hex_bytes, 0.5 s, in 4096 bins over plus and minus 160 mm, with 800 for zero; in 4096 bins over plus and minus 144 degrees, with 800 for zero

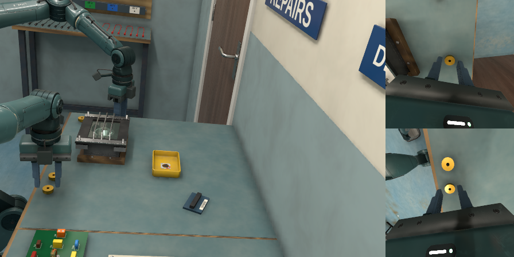R -283 589 781, -1 100 0, 97 1 23, 36. L -174 590 1196, 0 100 -1, 27 1 96, 36. Base. Camera 623, 6 45 89, 99 -13 0

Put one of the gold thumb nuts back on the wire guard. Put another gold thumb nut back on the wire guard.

8018018CE800800800AC17FC7FB8C7800800800AC8800800800
